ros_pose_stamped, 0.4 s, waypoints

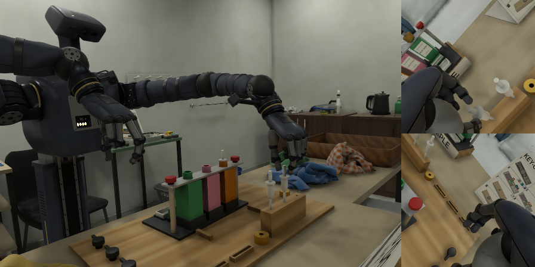R 505 -173 1027, 0 0 -100, 98 19 0, 55, tips 15 12 124, 24 82 125, 6 82 125, -10 40 66, -21 39 60. L 743 123 958, 0 0 -100, -90 43 0, 13, tips 15 -27 124, 16 -66 125, 6 -43 74, -10 -40 66, -21 -39 59. Base. Camera 1003 -551 1153, -60 79 -14, 80 60 -5
right_pose: {position: {x: 0.5052, y: -0.1734, z: 1.0271}, orientation: {x: 0.635, y: 0.772, z: -0.001, w: 0.001}}
right_gripper: {position: 0.0554}
right_thumb: {thumb_x: 0.0147, thumb_y: 0.0115, thumb_z: 0.1245}
right_index: {index_x: 0.0236, index_y: 0.0818, index_z: 0.1251}
right_middle: {middle_x: 0.0061, middle_y: 0.0822, middle_z: 0.1255}
right_ring: {ring_x: -0.0102, ring_y: 0.0402, ring_z: 0.0657}
right_little: {little_x: -0.0215, little_y: 0.0392, little_z: 0.0598}
left_pose: {position: {x: 0.7428, y: 0.1234, z: 0.9584}, orientation: {x: 0.535, y: -0.845, z: -0.001, w: 0.002}}
left_gripper: {position: 0.0126}
left_thumb: {thumb_x: 0.0154, thumb_y: -0.0272, thumb_z: 0.1238}
left_index: {index_x: 0.0156, index_y: -0.0664, index_z: 0.1252}
left_middle: {middle_x: 0.0064, middle_y: -0.0431, middle_z: 0.0741}
left_ring: {ring_x: -0.0097, ring_y: -0.0402, ring_z: 0.0659}
left_little: {little_x: -0.0214, little_y: -0.0394, little_z: 0.0594}
base: {forward: 0.0000, left: 0.0000, turn_left: 0.000}

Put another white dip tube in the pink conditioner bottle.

left_pose: {position: {x: 0.7444, y: 0.1232, z: 0.9582}, orientation: {x: 0.535, y: -0.845, z: -0.001, w: 0.002}}
left_gripper: {position: 0.0060}
left_thumb: {thumb_x: 0.0155, thumb_y: -0.0316, thumb_z: 0.1238}
left_index: {index_x: 0.0156, index_y: -0.0606, index_z: 0.1252}
left_middle: {middle_x: 0.0063, middle_y: -0.0438, middle_z: 0.0737}
left_ring: {ring_x: -0.0097, ring_y: -0.0403, ring_z: 0.0654}
left_little: {little_x: -0.0213, little_y: -0.0394, little_z: 0.0591}
